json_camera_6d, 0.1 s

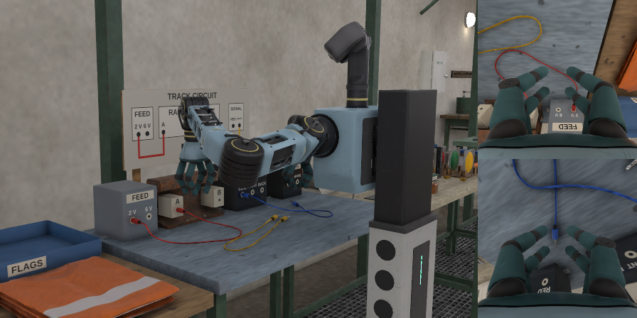R 217 92 1977, -1 99 15, -94 5 -35, 25, tips 18 -21 132, 19 20 131, -19 21 131, -19 -21 131. L -118 82 1479, 0 99 14, -66 11 -74, 25, tips 19 21 131, 19 -21 131, -19 -21 131, -19 21 131. Base. Camera 467, 0 -99 -14
{"right": {"position": [0.217, 0.092, 1.977], "rotation": [0.352, 0.140, -0.925, -0.936, 0.047, -0.349], "gripper": 0.025, "thumb": [0.018, -0.021, 0.132], "index": [0.019, 0.020, 0.131], "middle": [-0.019, 0.021, 0.131], "ring": [-0.019, -0.021, 0.131]}, "left": {"position": [-0.118, 0.082, 1.479], "rotation": [0.749, 0.095, -0.656, -0.663, 0.108, -0.741], "gripper": 0.025, "thumb": [0.019, 0.021, 0.131], "index": [0.019, -0.021, 0.131], "middle": [-0.019, -0.021, 0.131], "ring": [-0.019, 0.021, 0.131]}, "base": [0.000, 0.000, 0.000]}

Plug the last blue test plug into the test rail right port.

{"right": {"position": [0.221, 0.094, 1.980], "rotation": [0.343, 0.137, -0.929, -0.939, 0.050, -0.340], "gripper": 0.025, "thumb": [0.018, -0.022, 0.132], "index": [0.019, 0.020, 0.131], "middle": [-0.019, 0.021, 0.131], "ring": [-0.019, -0.021, 0.131]}, "left": {"position": [-0.118, 0.083, 1.479], "rotation": [0.749, 0.095, -0.656, -0.663, 0.107, -0.741], "gripper": 0.025, "thumb": [0.019, 0.021, 0.131], "index": [0.019, -0.021, 0.131], "middle": [-0.019, -0.021, 0.131], "ring": [-0.019, 0.020, 0.131]}, "base": [0.000, 0.000, 0.000]}
